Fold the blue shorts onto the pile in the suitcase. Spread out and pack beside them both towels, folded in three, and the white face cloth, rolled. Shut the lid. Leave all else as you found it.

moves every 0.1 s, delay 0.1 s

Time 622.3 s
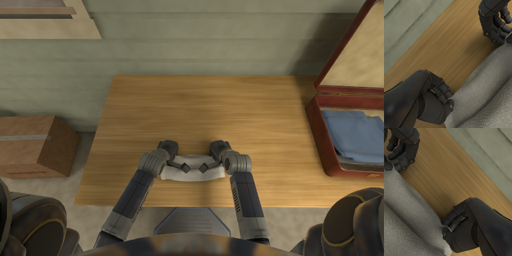C560 R527686321501600499475501597000t516545620i521561624m504559624r488559622l472562610e539625220 L481686321500600500474500403000t517455620i521440624m504442623r487441622l472439609e445627225 E501560

R500502496t502515493 L500504494t501485493i499513496
R500502496r500498500l500498500 L500504494r500502500
R500503496t502516492i500484495m501494498r500498500l500497500 Lt501484493i499514496m500505499l500501500
Rt502517492r500498500 Lr500502500l500502500
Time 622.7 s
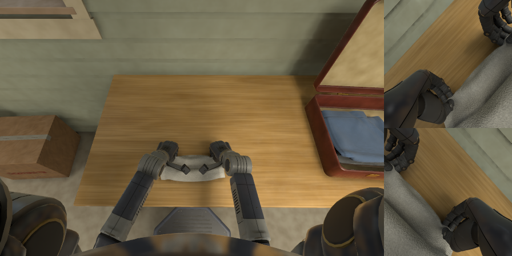C560 R527686320500600500475501597000t516545620i521560625m504558624r488556622l472558610e539624219 L481686320500600500474500403000t517455620i521440624m505443624r487444622l472441609e445627224 E501560

Rr500498500 Lt502483492i499515495m500506498
Rt502518492m500494498 L500505496i499516495m500506498r500502500l501502500
R500502498i498484494r500499500l501499500
Rr500499500 Lt502482491
R500503498t502519491i498483494m500493497r500499500l500499500 Lt502481491i499516494m500506498r500501500l500501500
Rr500499500 Lr500501500
Rr500499500l500499500 Ll500501500
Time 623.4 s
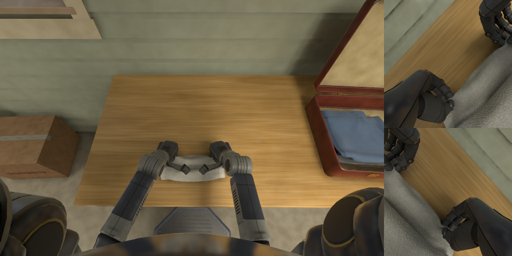C560 R526686320500600499475501597000t516545621i520560626m504557625r488553622l472555610e539624219 L482686321500600501474501403000t516455621i520440625m504444625r487447622l473445609e445627224 E501560

Ri499482493 Lt502480491i500517494m501507497r500501500l500501500
Rr500499500 Ll500501500
Lt502480490
Lr500501500l500501500e504500498
Li498518493
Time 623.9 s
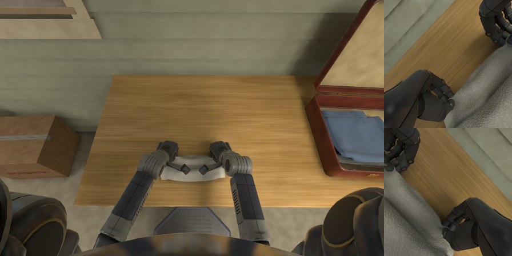C560 R527686320500600499475501597000t515545621i520560625m504557624r488553622l472555610e539624219 L482686321500600501474501403000t517455622i522441626m504444625r487447622l472446609e445627224 E501560

R501503499 Le508499497
R501502500500500500500 L500504497
R502500501 L499503498499501501500
R502499503501500500500 L499501500
